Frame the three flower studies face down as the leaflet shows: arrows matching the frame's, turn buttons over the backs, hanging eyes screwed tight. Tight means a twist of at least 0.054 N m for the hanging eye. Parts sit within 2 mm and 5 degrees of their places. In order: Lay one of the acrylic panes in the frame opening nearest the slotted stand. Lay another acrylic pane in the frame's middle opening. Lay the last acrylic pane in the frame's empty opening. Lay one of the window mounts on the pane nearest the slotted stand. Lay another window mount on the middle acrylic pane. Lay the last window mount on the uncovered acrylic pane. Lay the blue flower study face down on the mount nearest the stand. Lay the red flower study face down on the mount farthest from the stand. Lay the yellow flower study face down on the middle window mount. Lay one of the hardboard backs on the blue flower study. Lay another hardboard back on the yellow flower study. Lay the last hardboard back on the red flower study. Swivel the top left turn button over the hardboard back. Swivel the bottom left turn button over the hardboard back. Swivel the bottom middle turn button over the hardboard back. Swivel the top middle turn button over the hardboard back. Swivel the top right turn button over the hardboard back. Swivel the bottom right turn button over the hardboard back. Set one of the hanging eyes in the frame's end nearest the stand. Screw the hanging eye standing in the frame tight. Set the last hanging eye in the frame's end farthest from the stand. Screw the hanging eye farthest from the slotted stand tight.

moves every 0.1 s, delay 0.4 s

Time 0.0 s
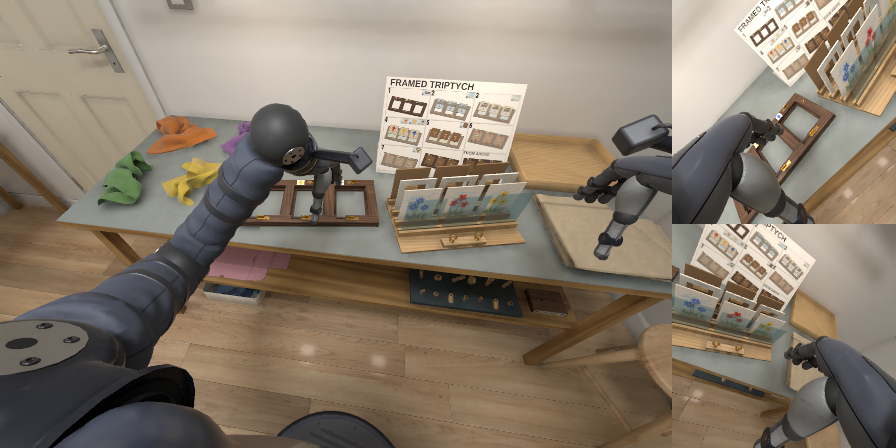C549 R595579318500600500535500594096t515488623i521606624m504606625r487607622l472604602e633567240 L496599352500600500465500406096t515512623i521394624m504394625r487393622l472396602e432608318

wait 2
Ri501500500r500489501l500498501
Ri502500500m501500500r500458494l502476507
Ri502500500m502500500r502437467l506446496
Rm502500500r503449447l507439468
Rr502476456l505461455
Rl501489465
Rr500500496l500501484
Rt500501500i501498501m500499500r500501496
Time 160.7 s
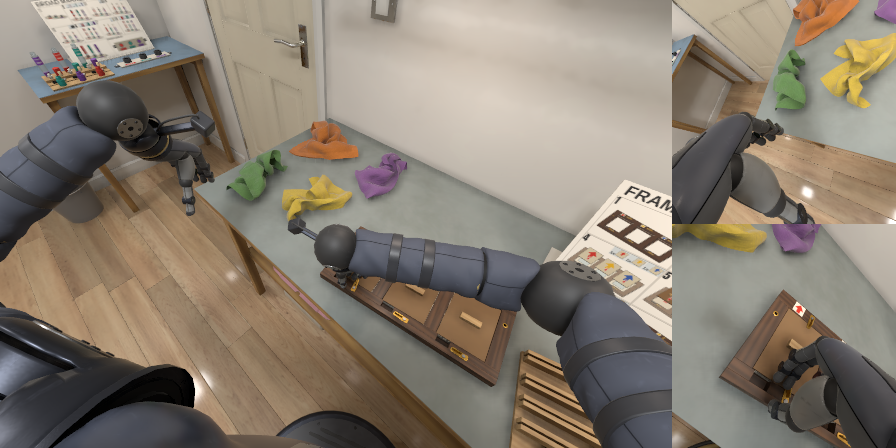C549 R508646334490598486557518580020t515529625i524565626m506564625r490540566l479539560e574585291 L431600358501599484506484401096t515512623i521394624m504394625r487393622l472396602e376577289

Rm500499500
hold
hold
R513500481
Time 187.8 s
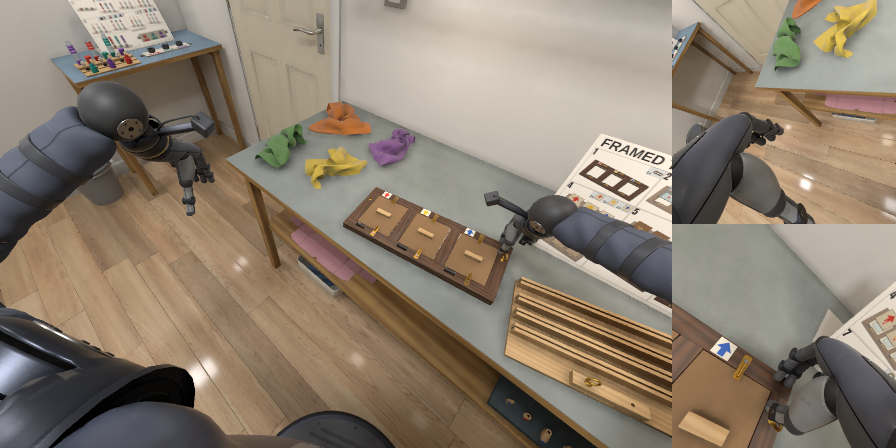C549 R609646357495600493559508580024t518527624i524566625m506566626r490540566l478539559e619573265 L431600358501599484506484401096t515512623i521394624m504394625r487393622l472396602e376577289

R495500489t497495501
R492500492t499494501
R489500496t500494501
R488500501
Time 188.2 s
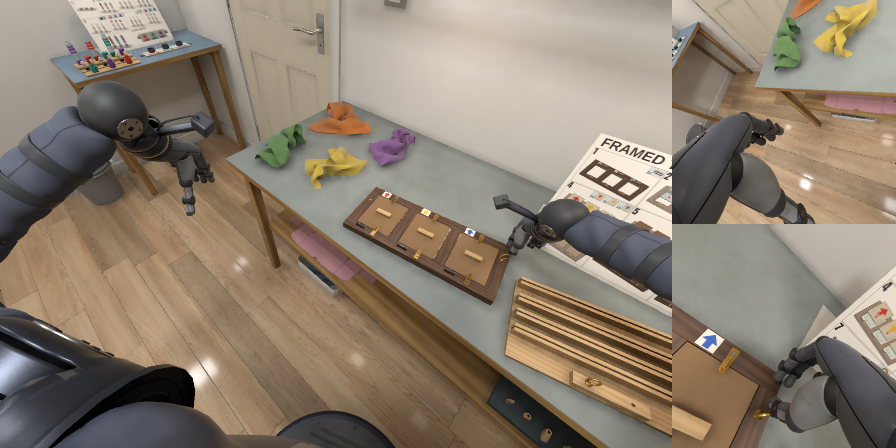C549 R613646354495600494559508580019t516532624i524566625m506566626r490540566l478539559e622572262 L431600358501599484506484401096t515512623i521394624m504394625r487393622l472396602e376577289

R489500505t502496501
R492500508
R495500510t503499500
R499500511t503501500
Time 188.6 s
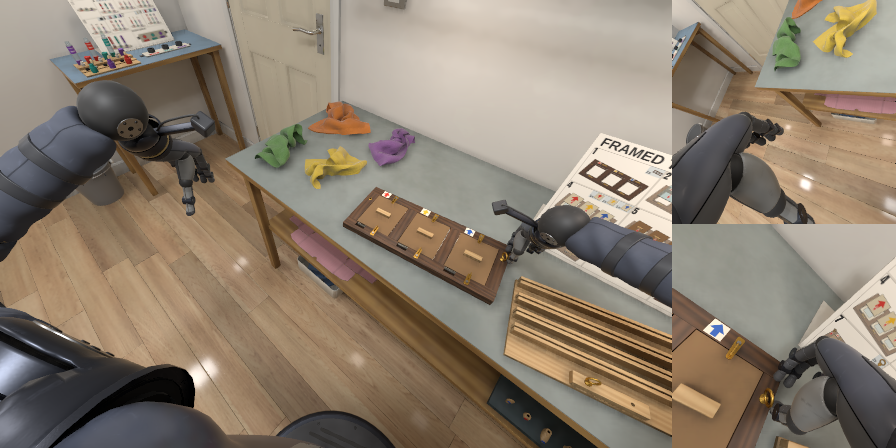C549 R610646350495600494559508580023t513528624i524566625m506566626r490540566l478539559e623572260 L431600358501599484506484401096t515512623i521394624m504394625r487393622l472396602e376577290

R504500511t503503500
R508500508t502505499
R510500504t502506499
R512500500
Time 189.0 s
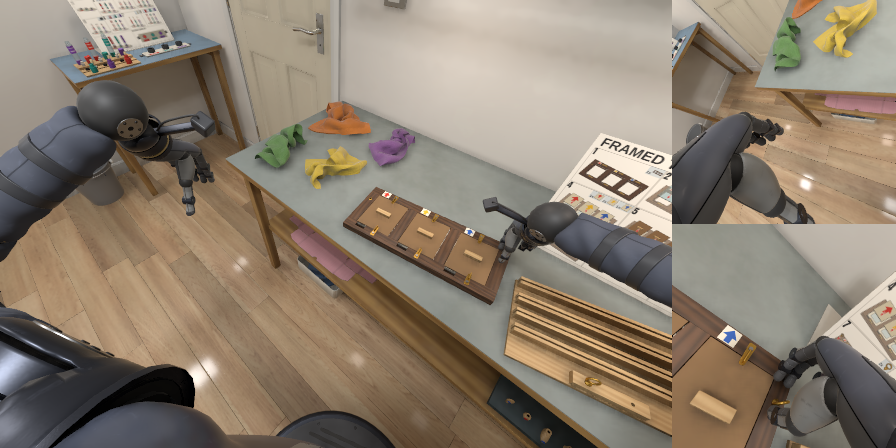C549 R607646353495600493559508580028t513523625i524566625m506566626r490540566l478539559e621572263 L431600358501599485506485401096t515512623i521394624m504394625r487393622l472396602e376577290

R512500496t499505499
R510500492
R506501489t496501500
R502501488t496499500
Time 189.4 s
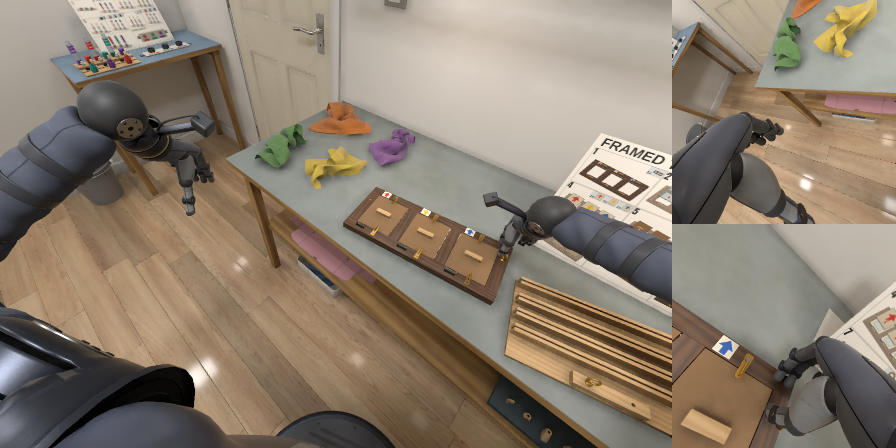C549 R609646357495600493559508580027t517525625i524566625m506566626r490540566l478539559e619573265 L431600358501599484506484401096t515512623i521394624m504394625r487393622l472396602e376577289

R496501488t496496501e506496492
R492501491t498495501
R490500495t499494501
R489500499t500494501
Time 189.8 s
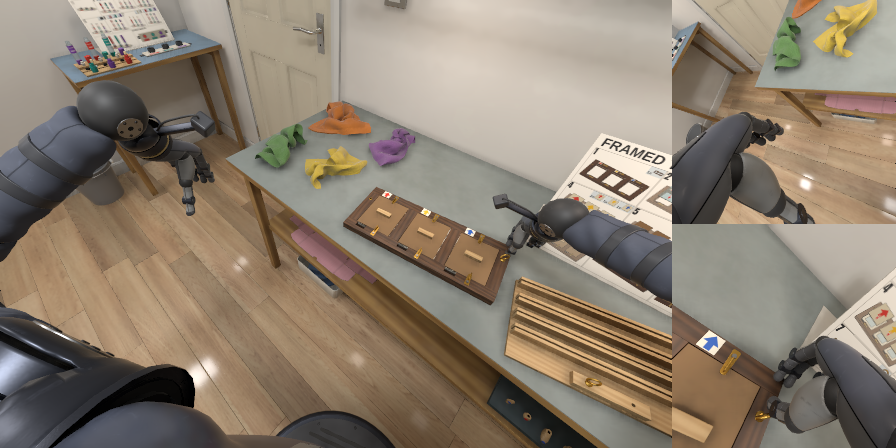C549 R613646354495600494559508580019t517532623i524566625m506566626r490540566l478539559e621573262 L431600358501599484506484401096t515512623i521394624m504394625r487393622l472396602e376577289

R488500503
R491500504t501496501
R496499503t502498500
Rt503500500
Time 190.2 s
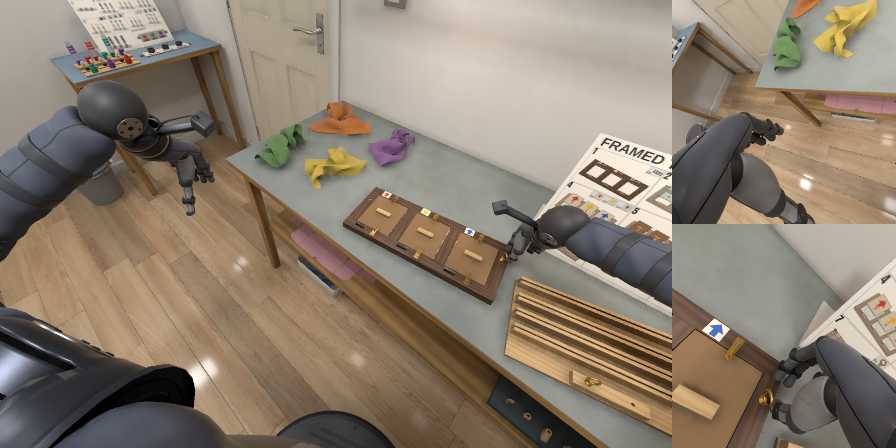C549 R611646350495600494559508580022t513530624i524566625m506566626r490540566l478539559e623572260 L431600358501599484506484401096t515512623i521394624m504394625r487393622l472396602e376577290

Rt503502500
Rt503503500
R499499498502490499500t501506499i500498499m500498499
R496499495506472497500t501514497i499494499m500494498r500500498l501501499
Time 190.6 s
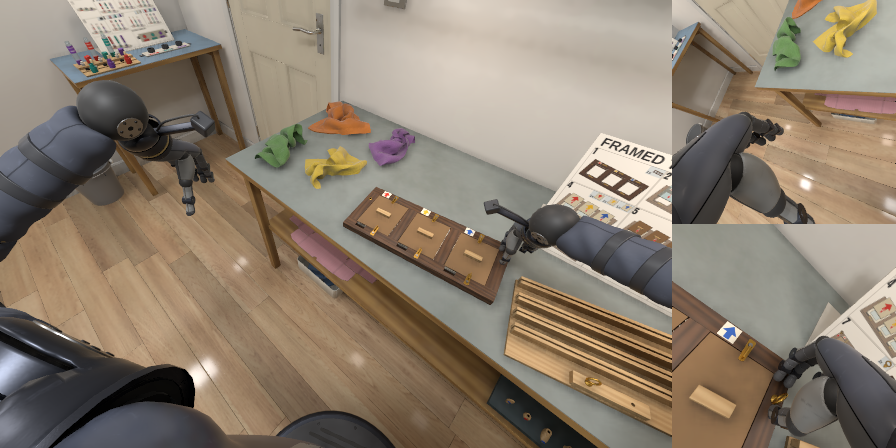C549 R607647351495600493559508581028t513524625i524566625m506566626r490540566l478539559e622572261 L431600358501599484506484401096t515512623i521394624m504394625r487393622l472396602e376577289

R495499493507462497500t502520495i499491498m500491497r500500497l501501497e515494477
R497500494504462499500t502523492i499490497m500490496e511486485
R499499498502466500500t502516494m500494497r500500497l501500497e506485494
R500499501501479500500t501512496i499494499m500495499r500500497
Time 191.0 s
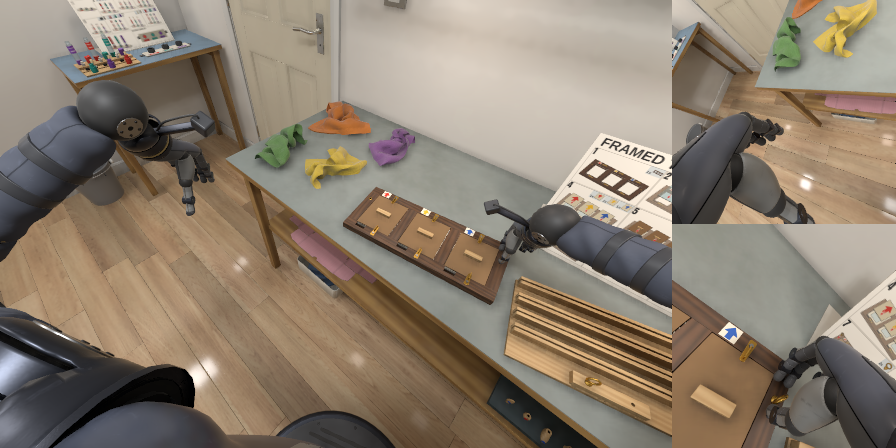C549 R607646351495600494557508581028t515524625i524566625m506566626r490540566l478539559e622572260 L431600358501599485506484401096t515512623i521394624m504394625r487393622l472396602e376577290

R500498502t501511496i499493498m500496499l500500498
R500498501500510501500t501510497m500497500r500500497l500500498
R500499501500523501500t502512495i499493497m500497499l500500498
R500499501500529500500t501506498i499496499m500499501r500501497l500501498
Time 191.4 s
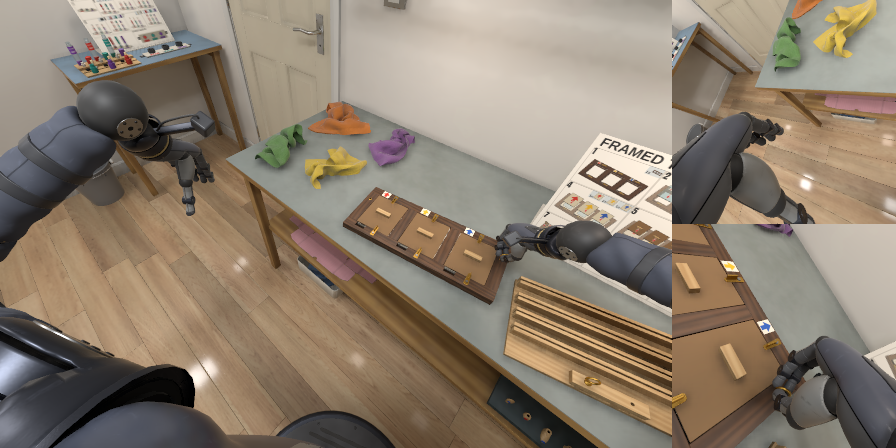C549 R606647349500600500504500600000t516542620i523557623m506556621r490540563l479540556e627568254 L431600358501599485506485401096t515512623i521394624m504394625r487393622l472396602e376577290

R501499502500530500500t501508498i499494499m500497500l500501498
R501499502500530500500t502511496i499493498m499495498e492505512
R501500501500530500500t503515494i499493498m499493497r499501498l500501499
R501500501500530499500t503510496i500497499m499495498l500501499
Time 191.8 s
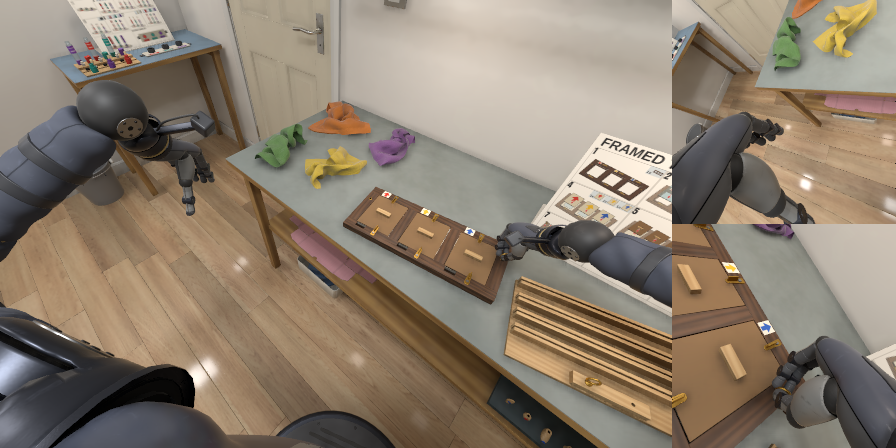C549 R606646349499600500513500599000t516542621i523556623m506555622r491540559l479540554e627568254 L431600358501599484506484401096t515512623i521394624m504394625r487393622l472396602e376577290

R502500501500530499500t503512496i500496499m500493498
R502500500500529500500t504514494i499495498m500492496r500502499
R502500500500526500500t505518492i499494498m499490495e487503517
R501500500499517500500t505520491m499489494
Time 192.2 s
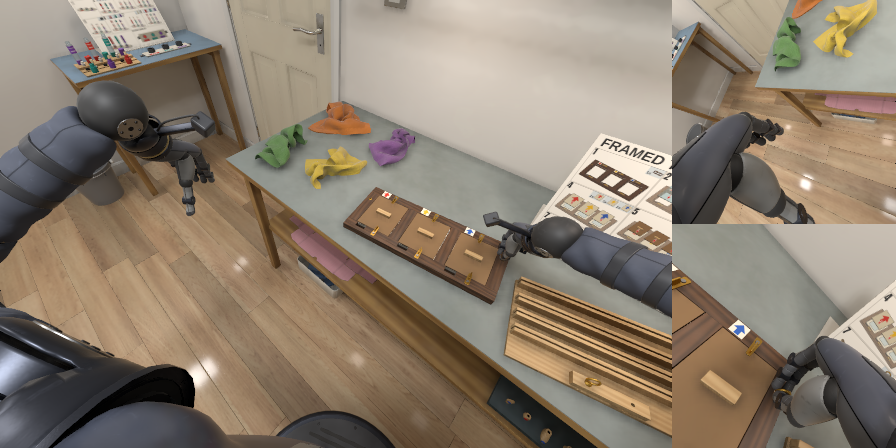C549 R606646350499600500554500584000t515541622i523554624m506556624r490541557l479541552e624572258 L431600358501599484506484401096t515512623i521394624m504394625r487393622l472396602e376577289

Rt506520491m499488494
Rt508521491i499497499
hold
Rt507517493m498490495
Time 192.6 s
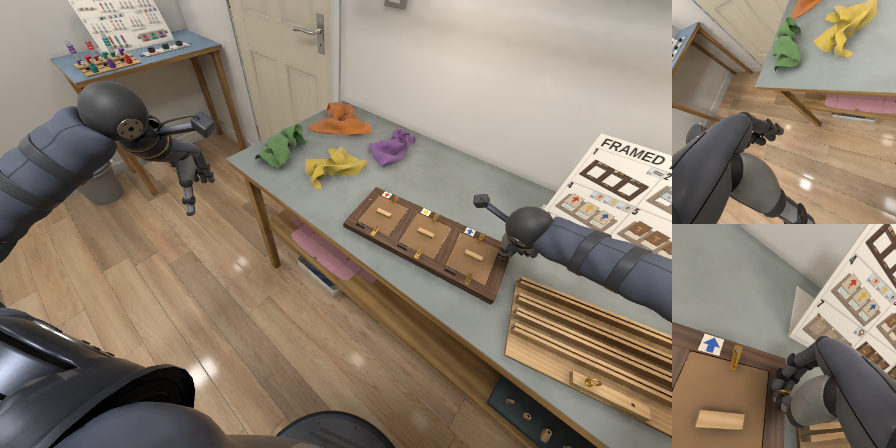C549 R606646350500600501581500558000t514540622i523553623m507556624r490542556l478542551e619574265 L431600358501599484506484401096t515512623i521394624m504394625r487393622l472396602e377577289

R502500499500496500500t502506498i500498499m499496498
R501500499500492500500t500499500i501500500m500501500
R501500499500489500500t500498500i500502500m500502500
R500501499500487500500t500497500i500503500m500503500
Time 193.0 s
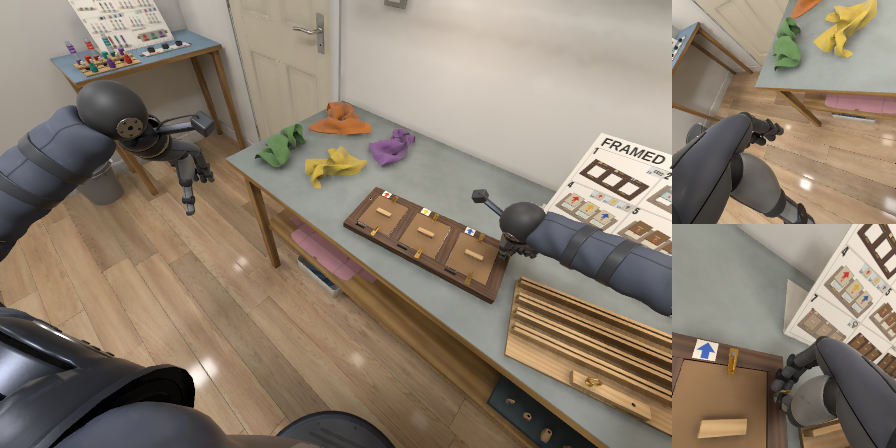C549 R606646351500600500587500550000t513541622i523552624m508557624r490543556l478542551e617574267 L431600358501599484506484401096t515512623i521394624m504394625r487393622l472396602e376577290

R500500499500486500500t500496500i500504500m500504500
R499499499500486500500t501494501i501507501m500505501r500499502l500500502
R499499500500491500500t501494501i501508501m499504500r500498506l500499504
Rt502495501m499502500r500498504l501498506
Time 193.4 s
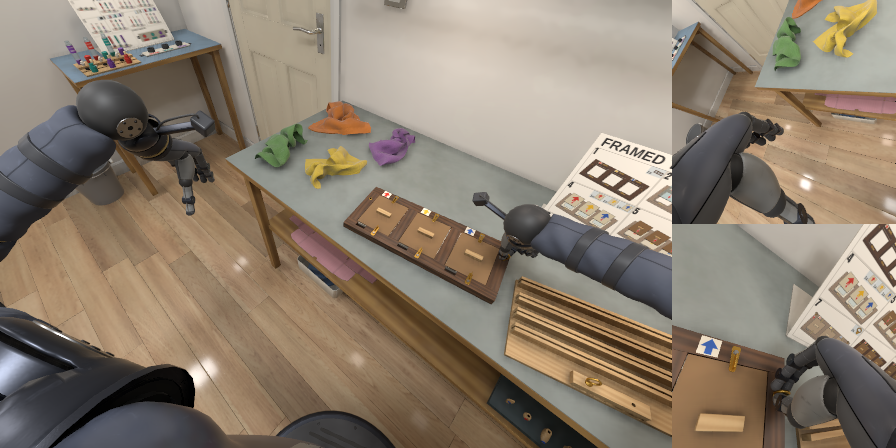C549 R606646350500600501582499558002t513539623i523553624m508558625r490543556l478542551e619574265 L431600358501599484506484401096t515512623i521394624m504394625r487393622l472396602e376577289

R499500500500499501500i500504501m499501500r500497504
Rr500498504l500500503
Rl500500502
hold
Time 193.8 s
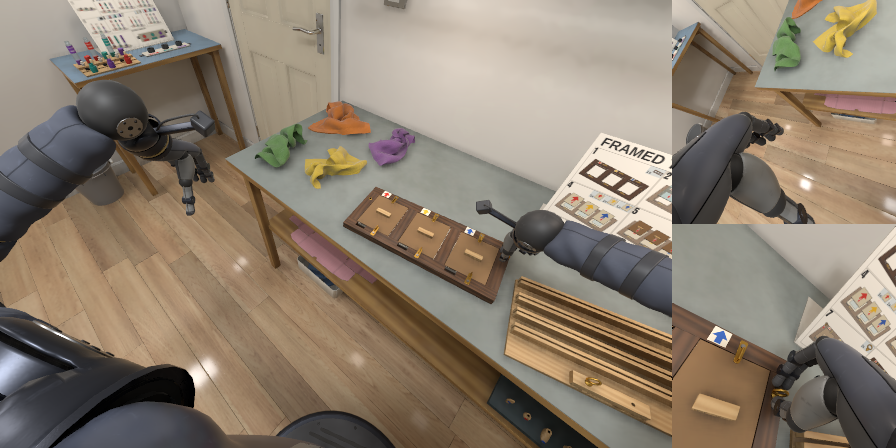C549 R606646350500600500570499571014t513533623i524560624m508563625r490542558l478541553e621573262 L431600358501599484506484401096t515512623i521394624m504394625r487393622l472396602e376577290

R500496500500496500500r500501502
R500491499500491500500t500499500l500499501
R500485499500488500500e508488492
R500482499500487500500e508486492
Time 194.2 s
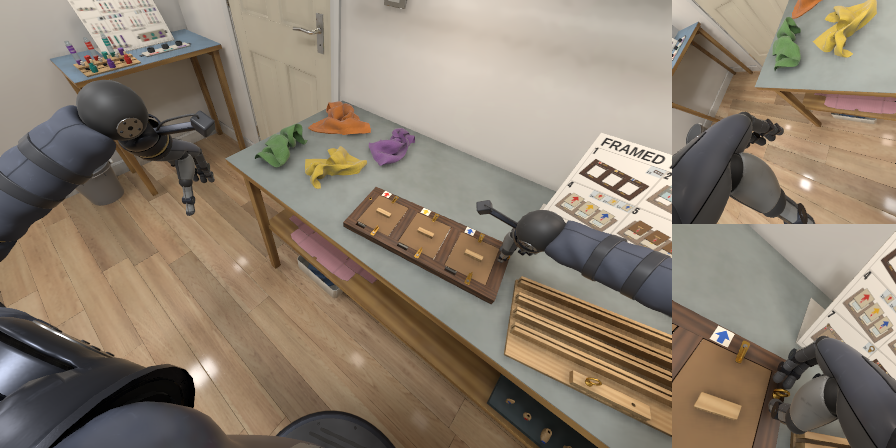C549 R606646350500600500570500572019t515530624i524564625m507564625r490539564l478540558e622573262 L431600358501599484506484401096t515512623i521394624m504394625r487393622l472396602e376577290

R500487500500491500500
hold
R500500500
hold
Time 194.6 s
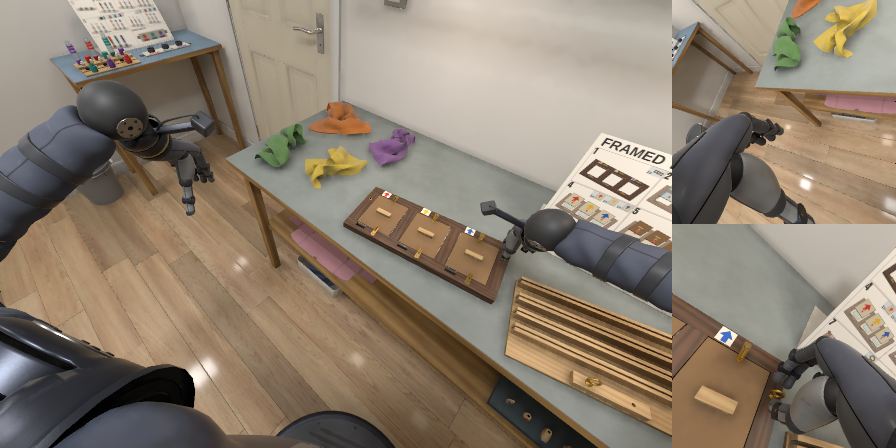C549 R606643350500600500563500577019t515530624i524564625m507564625r490540565l478539559e624570259 L431600358501599484506484401096t515512623i521394624m504394625r487393622l472396602e376577289

R500500498501500500500
R503499484502499499500
R506498467504499497500
R510498449506499496500
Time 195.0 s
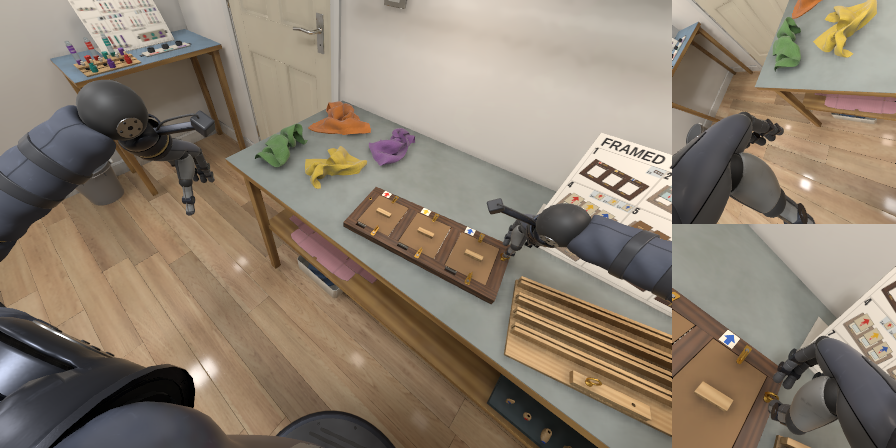C549 R606639350500600500555500584020t515529624i524564625m507564625r490540566l478539559e625568258 L431600358501599484506484401096t515512623i521394624m504394625r487393622l472396602e376577289

R512498437508499495500e522497439
R513498432509498495500e518496432
R512497431509498495500e512494429
R512498431508498495500e506491426
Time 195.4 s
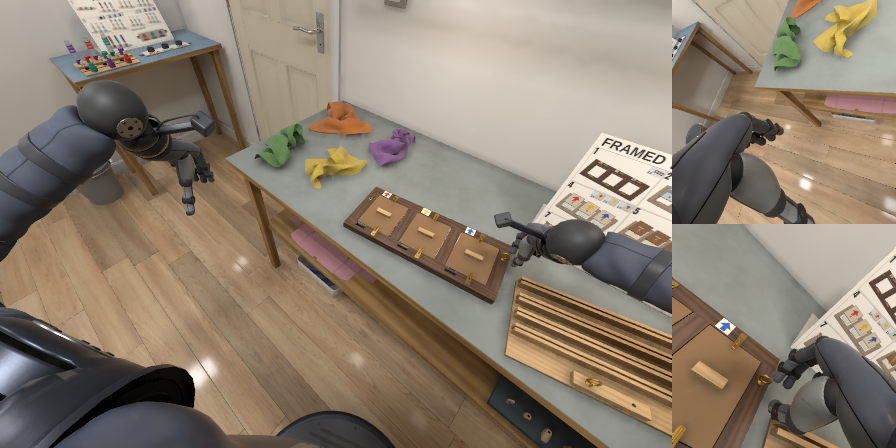C549 R607638343502600503554496584020t515529624i524564625m507564625r490540566l478539559e629568251 L431600358501599484506484401096t515512623i521394624m504394625r487393622l472396602e377577289

R512498432508498495500
R513499432508499495500
R512500435507499496500
R509503451505499497500
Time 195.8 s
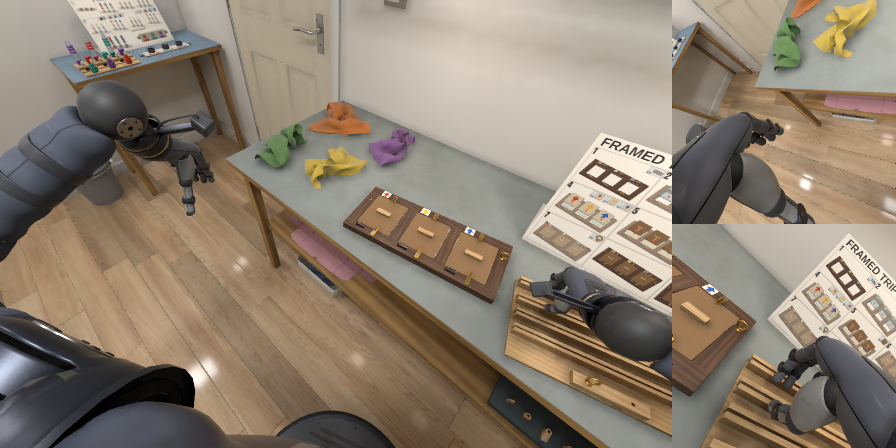C549 R613637312510598518551479584020t515529624i524564625m507564625r490540566l478539559e636566223 L431600358501599484506484401096t515512623i521394624m504394625r487393622l472396602e376577290

R506505470
R503505487
hold
R501501499
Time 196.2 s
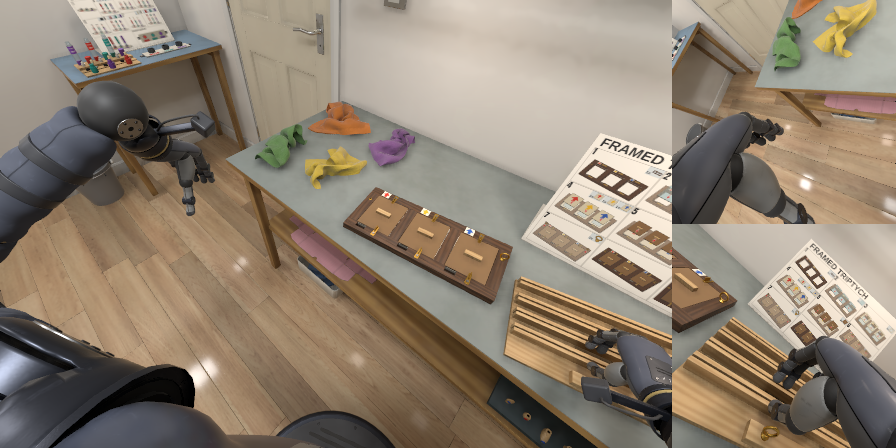C549 R618637288516595528548467582020t515529624i524564625m507564625r490540566l478539559e633559192 L431600358501599484506484401096t515512623i521394624m504394625r487393622l472396602e376577290

hold
Rt500502500i500498500m500498500
R500504500m500499500
R501509500m500498500
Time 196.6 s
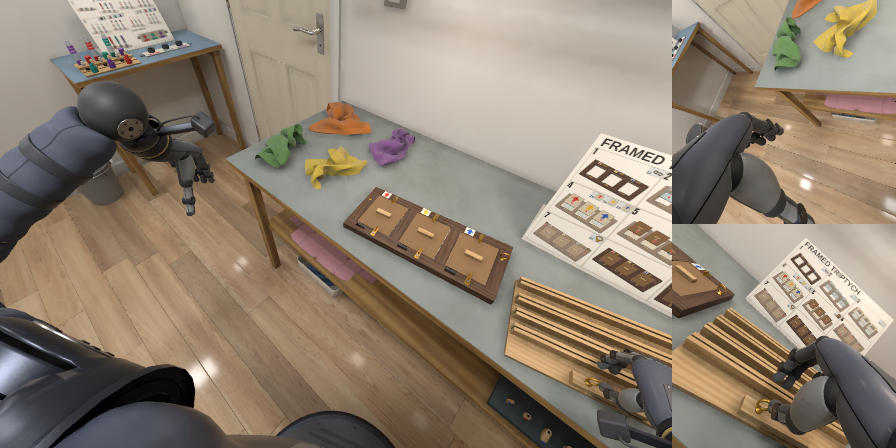C549 R619638279517594530547465581020t515529624i524564625m507564625r490540566l478539559e631556185 L431600358501599484506484401096t515512623i521394624m504394625r487393622l472396602e376577289

R501514500t500502500i500498500
R501517500t501507498i499496499m499496499r500501498l501500498
R500514500499500500500t500501500i500499500m500499500r500500501l501500500
R500509500t500504499i500497499m500498499r500500499l501500499
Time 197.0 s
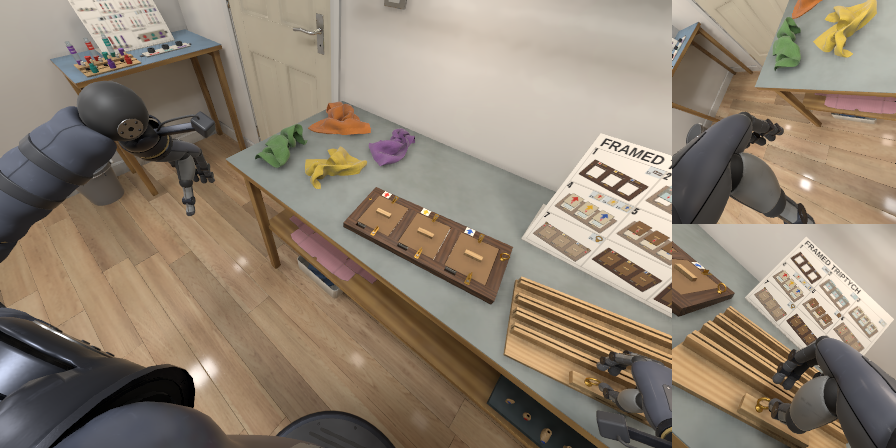C549 R619639279517594530547465581017t515530624i524562625m507563625r490540566l478539559e631556186 L431600358501599485506484401096t515512623i521394624m504394625r487393622l472396602e376577290

R500505500t500500502i501497501m500497501r500500501l500500501
Rt500501501l500500501
Rt500502501i500496501m500497501
Rt500505500i500494500m500495500
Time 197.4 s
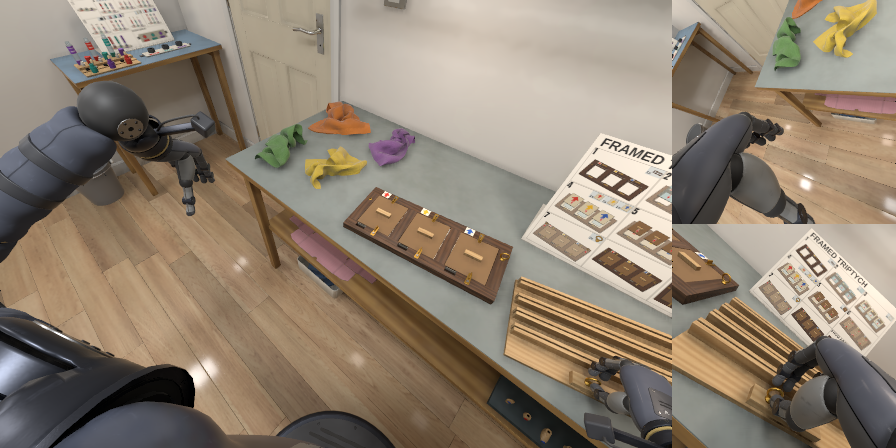C549 R620645279517594529547466582011t515534623i523560625m506560625r490540565l479539559e632559189 L431600358501599484506484401096t515512623i521394624m504394625r487393622l472396602e376577289

Ri500494499m500495500
Rt500505500m500495500
Rt500503499i499497499m500499499
Rt501508497i499496499m500497498r500500499l500500499
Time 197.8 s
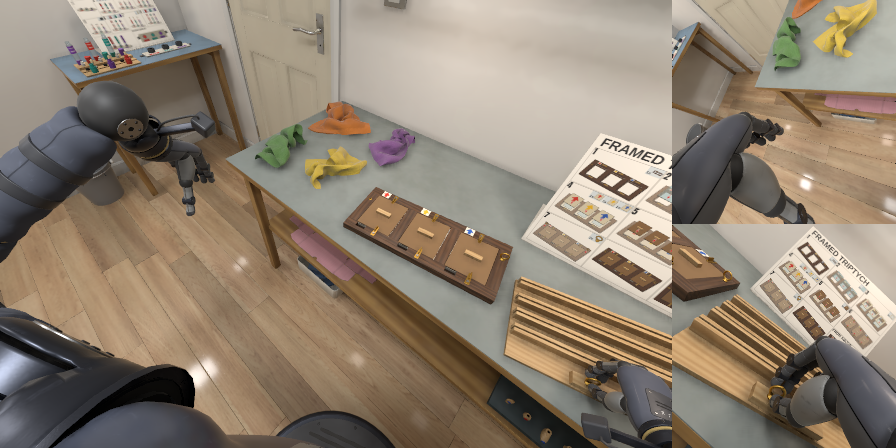C549 R620646279517594529547466582005t515536624i524556626m506557626r490540566l479539559e633559190 L431600358501599484506484401096t515512623i521394624m504394625r487393622l472396602e376577289

Rt501513495i498494498m499495496r500500497l501500497
Rt501514494m499493496
R500499500t501512495i498494497m499492496r500500497l501500497
R500493500t500511496i498494498r500500497l500500497
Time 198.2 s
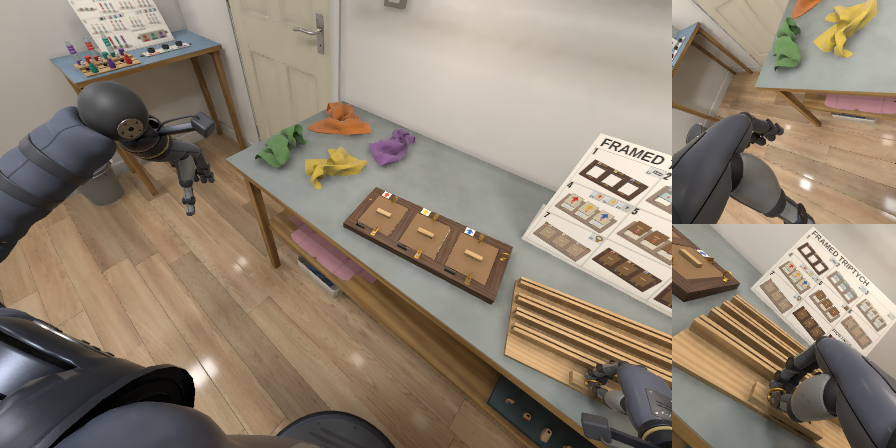C549 R620646279517594529547466582000t515539625i524551625m506554626r490540566l479539559e633559190 L431600358501599484506484401096t515512623i521394624m504394625r487393622l472396602e376577290

R500485501
R498480505500501500500r500500497l500500498
R495478511500502500500r500500497l500501498
R489483525500505501500
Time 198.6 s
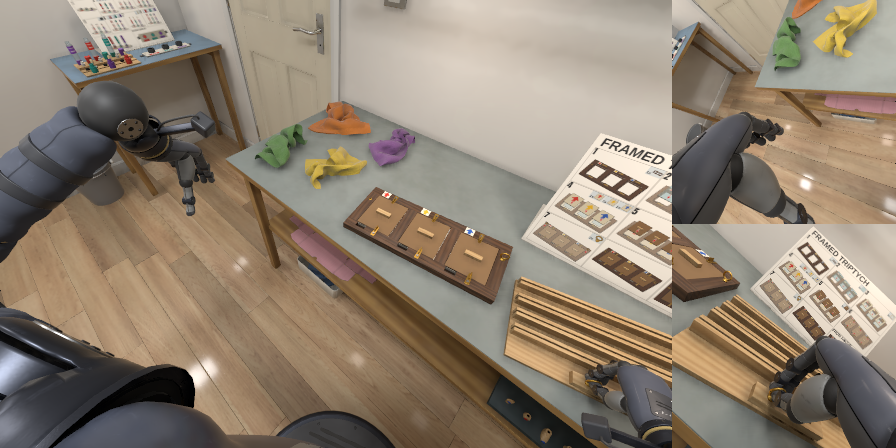C549 R620646279517594529547466582000t516542623i523550625m506553625r490540562l479539556e632559190 L431600358501599484506484401096t515512623i521394624m504394625r487393622l472396602e376577289

R482489540499507501500
R477494550499509500500i499495498r499501498l500501499e512526567
R475496554499510500500
R475496555499511500500
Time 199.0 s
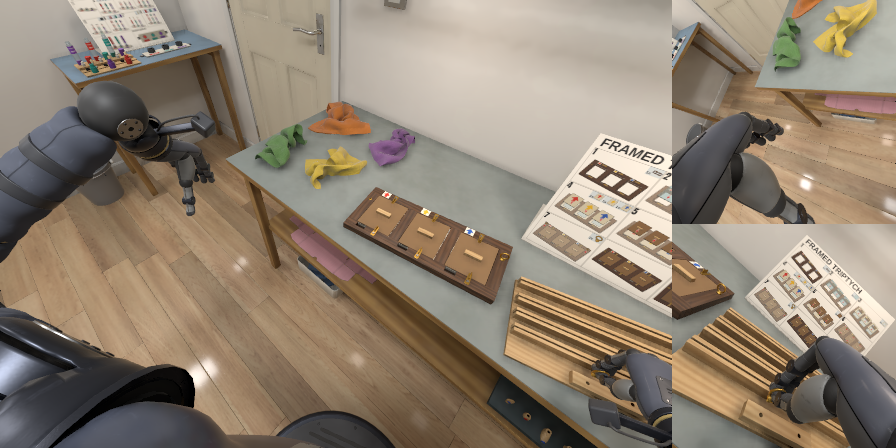C549 R619638282518594529548466581000t516541624i523549625m505553625r491540559l479539553e632558188 L431600358501599485506485401096t515512623i521394624m504394625r487393622l472396602e376577290

R474496555498511500500t499512496r500502499l500501499
R474496555498510500500
R475496555499510500500e476512570
R475497555499511501500e471509566
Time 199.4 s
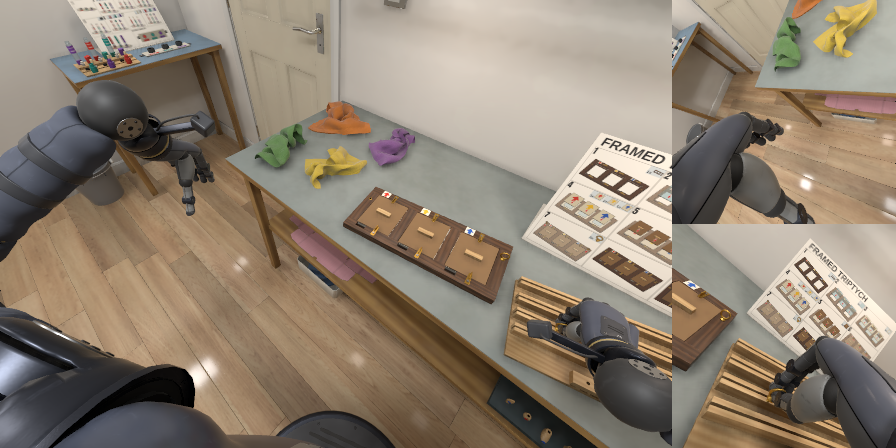C549 R609635304520595525560468573000t516541624i523549625m505553625r490541557l478541552e636567213 L431600358501599484506484401096t515512623i521394624m504394625r487393622l472396602e376577289

R475496555499511501500e465508562
R474496555499510500500e461508556
R475496553500510500500e458506550
R480497542500508500500e464503538
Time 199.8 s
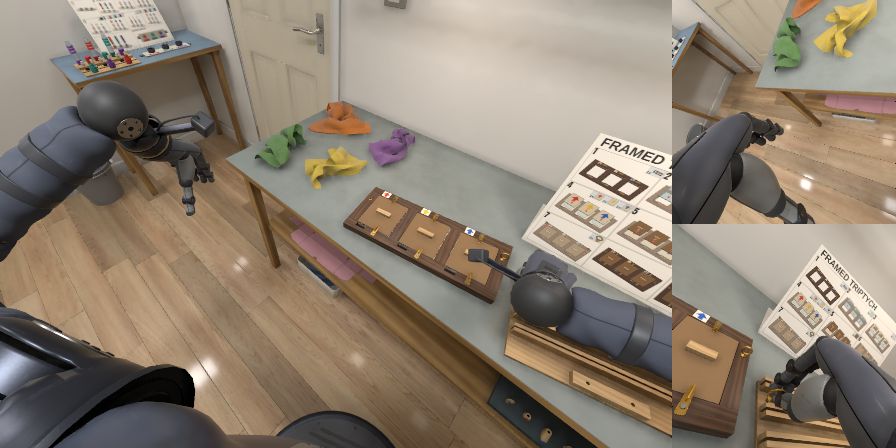C549 R600634325523595520569470565000t515542624i523549625m505553625r490543556l478542551e629575245 L431600358501599485506485401096t515512623i521394624m504394625r487393622l472396602e376577289

R487498528500505500500
R494499514
hold
hold
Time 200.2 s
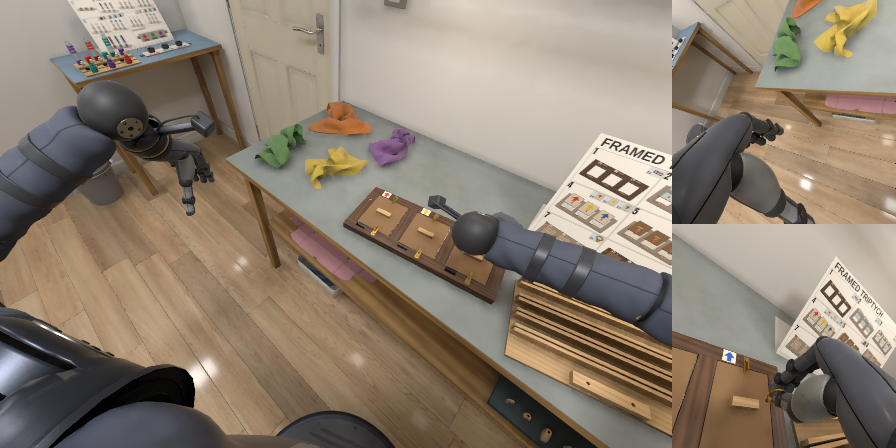C549 R589632348525596514579472554000t515542624i523550625m505553625r490543556l478542551e613578270 L431600358501599485506485401096t515512623i521394624m504394625r487393622l472396602e376577289

hold
hold
B503500508
B510500522
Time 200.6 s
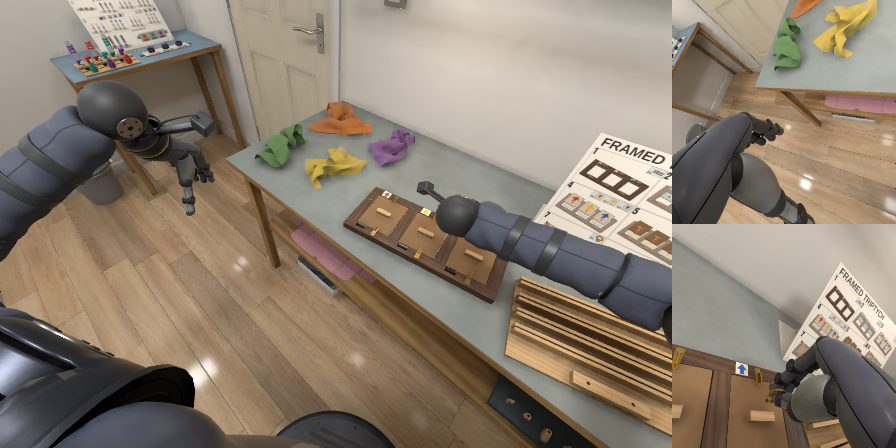C549 R586631356525596513582472550000t515542624i523550625m505553625r490543556l478542551e606578277 L431600358501599485506484401096t515512623i521394624m504394625r487393622l472396602e376577290

R499500501 B517501538
L499502502 B523501552
R498501503 L498502501 B528502562
L498500500 B531502568
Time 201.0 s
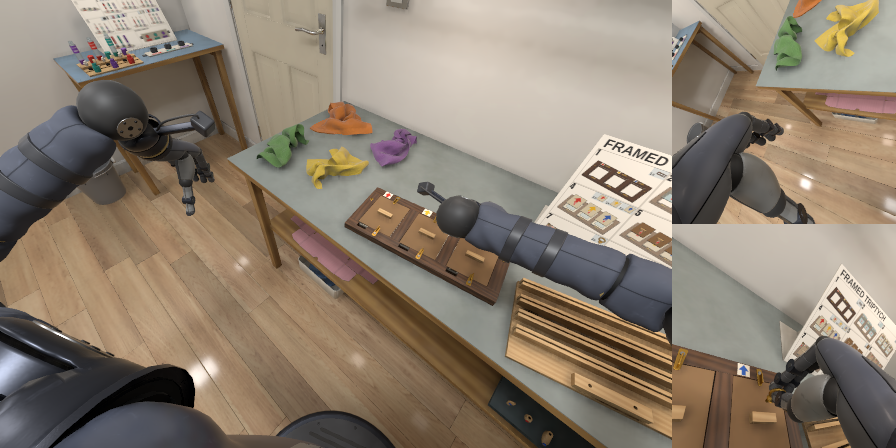C549 R586631356525596513582472550000t515542624i523550625m505553625r490543556l478542551e606579276 L431599358501599485506485401096t515512623i521394624m504394625r487393622l472396602e377577291

B531502569
B529502565
Rt498511496 B526502559
B522501548
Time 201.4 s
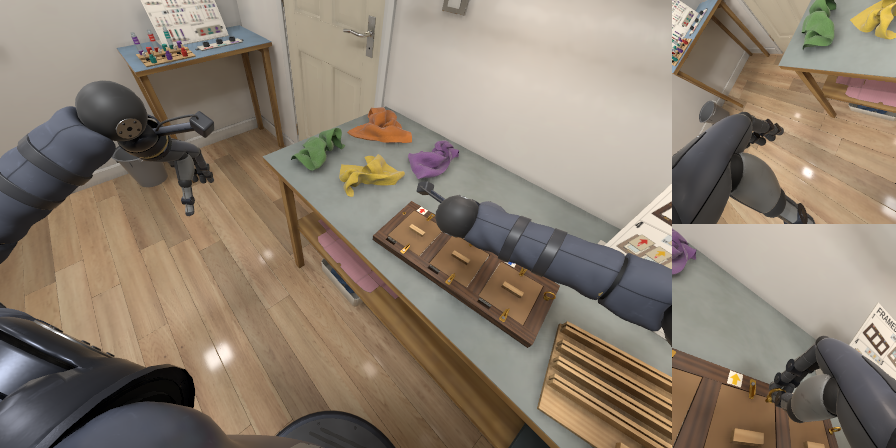C549 R585632356525596513582472550000t515542624i523550625m505553625r490543556l478542551e607579272 L430600357501599484506484401096t515512623i521394624m504394625r487393622l472396602e378577291

B516501534
L501500499 B508500518
R502499498 L502499499
R502498497 L502498498
